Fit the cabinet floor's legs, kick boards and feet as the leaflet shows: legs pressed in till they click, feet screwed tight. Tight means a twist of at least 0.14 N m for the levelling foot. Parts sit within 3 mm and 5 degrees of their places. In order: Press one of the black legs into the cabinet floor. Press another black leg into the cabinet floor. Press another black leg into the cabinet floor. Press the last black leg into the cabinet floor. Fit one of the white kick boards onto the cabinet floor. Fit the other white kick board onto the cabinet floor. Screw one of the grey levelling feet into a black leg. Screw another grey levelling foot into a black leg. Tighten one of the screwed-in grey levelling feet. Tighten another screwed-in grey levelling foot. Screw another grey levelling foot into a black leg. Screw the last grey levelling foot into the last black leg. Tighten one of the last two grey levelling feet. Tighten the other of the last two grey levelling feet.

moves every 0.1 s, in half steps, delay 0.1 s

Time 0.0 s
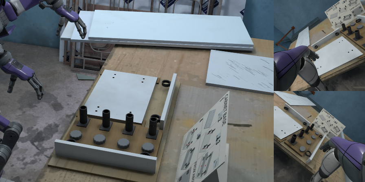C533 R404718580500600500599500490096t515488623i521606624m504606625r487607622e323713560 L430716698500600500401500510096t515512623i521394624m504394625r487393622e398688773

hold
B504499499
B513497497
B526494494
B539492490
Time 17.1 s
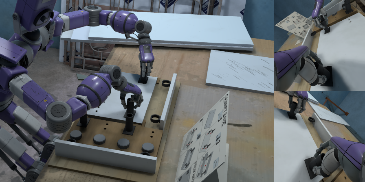C533 R501768638500600500589500545024t516524624i529564624m498564624r490543556e436736568 L517768711500600500475500597028t517477625i523432625m502436625r490457556e448722768

R500428481t499491500i499512501m502513501r500499505e504458488 L480428473t499510499i500489500m502488500r500501505
R499432462t499487500i497515500m504517500r500499505 L464440447t498515499i500486500m503484500r500503506
R499454436i497512500m505513500r500499505 L449462426t498511500i501490500m503488500r500502507e503484498
R498480416500498500500t500495500i497507500m505506500r500499505 L440486415t499504500i501496500m503493500r500501505e503488498
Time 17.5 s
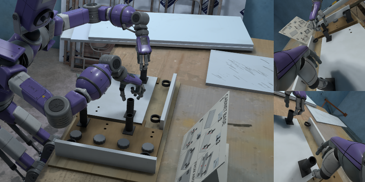C533 R501754633500600500589500545049t515514624i527578625m501579625r490542561e436729566 L511754703501600500475500597053t516488624i523419625m504422625r490459561e448718768

R499494406i498503500r500498504 L437498410r500500504e511494491
R498500408501498502500m502500500 L437500410498502501500t500498500i500501500e516498485
R500500423500498500500 L437498410
R500502441m501500500r500500501 L434500409
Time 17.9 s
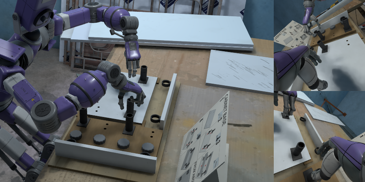C533 R501752613500600500589500546056t515511624i524582625m506582625r490540565e427727556 L498753683500600500476500597057t515489624i524417625m506418625r490460566e450716767

R498502468 L436500408
L436498408e538492456
L437498410
R500500500 L438498412500502500500
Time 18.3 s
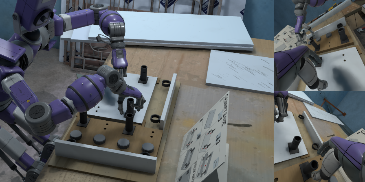C533 R501753607500600500588500547056t515511624i524582625m506582625r490540566e423727553 L483753663500600500476500597056t515489624i524418625m506418625r490460566e458715759

L437498410
L437498410e543490420
L434498409e541486412
L434498409e536488405
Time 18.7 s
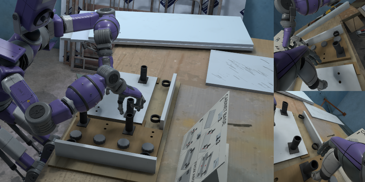C533 R501753607500600500589500547056t515511624i524582625m506582625r490540566e423727553 L470753643500600501477499597056t515489624i524418625m506418625r490460566e468714743

L436500408498502501500e530492399
L438500412e523492399
L446500423
L458500439
